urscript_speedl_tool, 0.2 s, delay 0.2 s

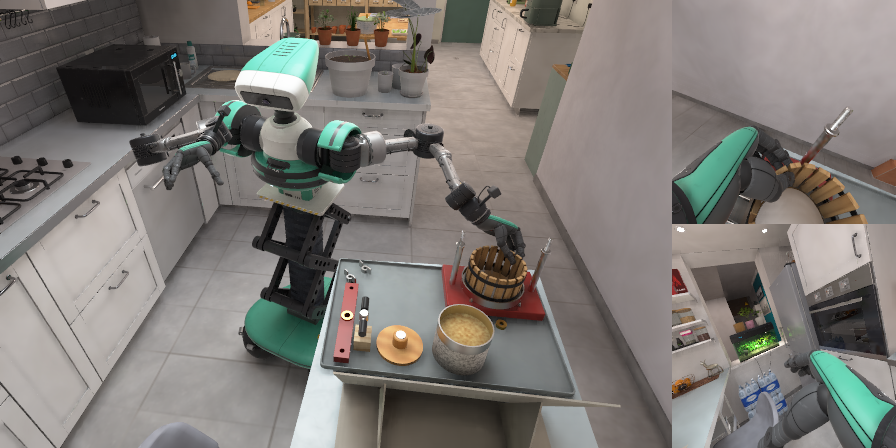R -349 512 879, 34 44 -84, -81 -32 -49, 96, tips 15 -12 123, 21 106 124, 4 106 125, -13 107 122, -28 104 102. L 476 719 818, 21 64 -74, -91 -14 -38, 2, tips 16 -38 124, 22 -56 125, 5 -56 124, -13 -55 122, -28 -55 110. Base. Camera 826, 0 59 81, 100 0 0

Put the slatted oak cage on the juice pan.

speedl(in_tool([0.000, 0.000, 0.000, 0.00, 0.00, 0.00]), a=5) # right
rq_move(0) # right
set_thumb([0.000, 0.000, 0.000]) # right
set_index([0.000, 0.000, 0.000]) # right
set_middle([0.000, 0.000, 0.000]) # right
set_ring([0.000, 0.000, 0.000]) # right
set_little([0.000, 0.000, 0.000]) # right
speedl(in_tool([0.000, -0.002, 0.001, 0.00, 0.00, 0.00]), a=5) # left
rq_move(255) # left
set_thumb([-0.001, 0.011, 0.010]) # left
set_index([0.000, 0.000, 0.000]) # left
set_middle([0.000, 0.000, 0.000]) # left
set_ring([0.000, -0.008, 0.002]) # left
set_little([0.000, 0.000, 0.000]) # left
set_base([0.000, 0.000, 0.00])
